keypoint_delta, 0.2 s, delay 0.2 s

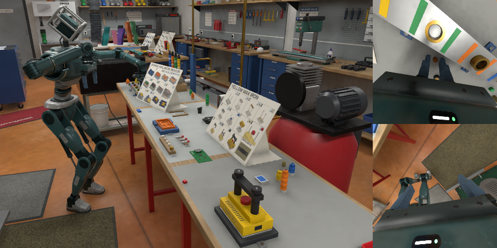R -569 390 1702, 0 100 0, -18 0 -98, 110. L -366 603 2376, -1 100 1, -63 -1 78, 23. Base. Camera 622, 0 36 93, 100 1 0

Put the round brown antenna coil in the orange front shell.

R500500500 L500500500514500482486500517 B500500500
